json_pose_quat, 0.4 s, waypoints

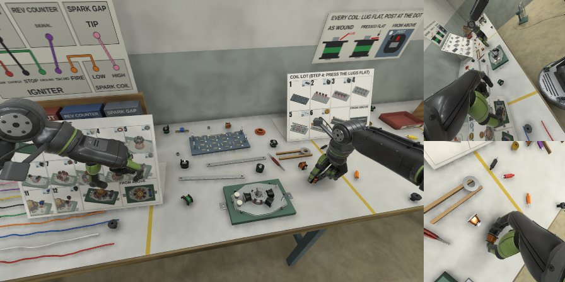R 578 -325 827, -23 44 -87, 42 -76 -50, 21, tips 15 28 124, 24 64 126, 7 65 125, -9 40 61, -21 40 55. L 360 255 1005, -1 0 -100, -36 93 0, 37, tips 15 -11 114, 15 -83 115, 6 -43 74, -10 -40 66, -21 -39 60. Base. Head 6 41. Camera 106 9 1384, 75 7 -66, 10 -100 0
{"right": {"position": [0.578, -0.325, 0.827], "rotation": [0.251, -0.936, -0.242, 0.057], "gripper": 0.021, "thumb": [0.015, 0.028, 0.124], "index": [0.024, 0.064, 0.126], "middle": [0.007, 0.065, 0.125], "ring": [-0.009, 0.040, 0.061], "little": [-0.021, 0.040, 0.055]}, "left": {"position": [0.360, 0.255, 1.005], "rotation": [0.004, 0.183, -0.983, -0.001], "gripper": 0.037, "thumb": [0.015, -0.011, 0.114], "index": [0.015, -0.083, 0.115], "middle": [0.006, -0.043, 0.074], "ring": [-0.010, -0.040, 0.066], "little": [-0.021, -0.039, 0.060]}, "base": [0.000, 0.000, 0.000], "head": [0.099, 0.719]}

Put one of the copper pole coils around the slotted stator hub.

{"right": {"position": [0.577, -0.325, 0.833], "gripper": 0.005, "thumb": [0.016, 0.038, 0.121], "index": [0.023, 0.058, 0.124], "middle": [0.006, 0.061, 0.124], "ring": [-0.010, 0.040, 0.058], "little": [-0.021, 0.040, 0.053]}, "left": {"gripper": 0.038, "middle": [0.006, -0.044, 0.074]}, "head": [0.101, 0.718]}
